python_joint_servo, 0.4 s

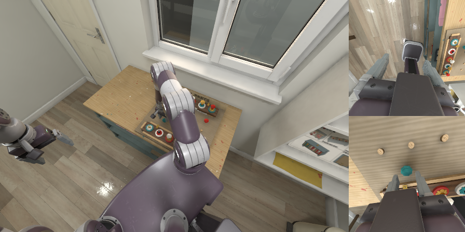R joints 22 55 23 89 0 13 50, 420 -336 78, 0 0 -100, -95 -30 0, 46. L joints -2 7 14 103 0 56 2, 415 177 412, 0 0 -100, 0 -100 0, 94. Torso joints 822. Base. Head -43 57. Camera -6 -48 905, 40 -37 -84, -68 -73 0
right.servo_j([0.387, 0.955, 0.399, 1.559, -0.007, 0.228, 0.881])
right.gripper.move(0.046)
left.servo_j([-0.032, 0.124, 0.247, 1.792, 0.000, 0.979, 0.032])
left.gripper.move(0.094)
torso.move(0.822)
base.move(0.000, 0.000, 0.000)
head.move(-0.745, 1.001)

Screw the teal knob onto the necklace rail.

right.servo_j([0.400, 1.042, 0.396, 1.485, -0.007, 0.217, 0.869])
